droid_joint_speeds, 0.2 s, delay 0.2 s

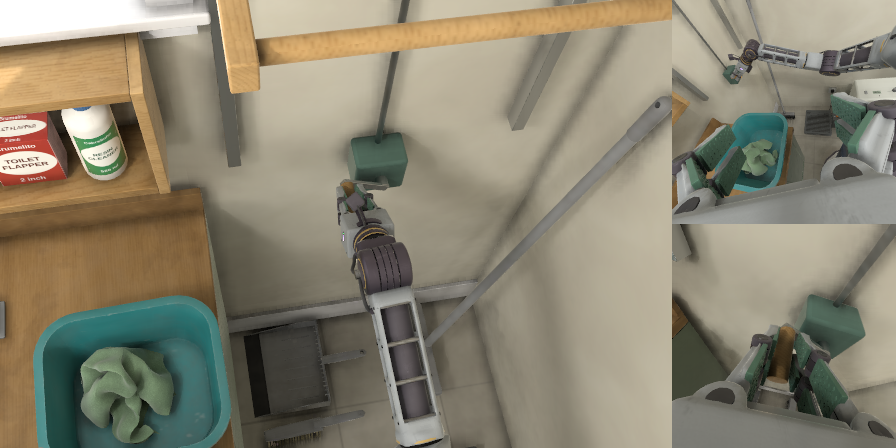R joints 41 39 -14 79 -140 58 4, 817 -460 155, 82 2 -57, 1 -100 -2, 23. L joints 66 35 -25 141 -90 87 25, 341 6 416, 29 -77 -57, -94 -34 -2, 112. Torso joints 312. Camera 184 -239 1428, 42 -13 -90, -18 -98 6

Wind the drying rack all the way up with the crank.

[0.13, 0.06, 0.17, -0.42, 0.27, -0.05, -0.50, 1.00, -0.01, -0.01, -0.02, -0.02, -0.02, -0.01, -0.02, 0.00, 0.002]
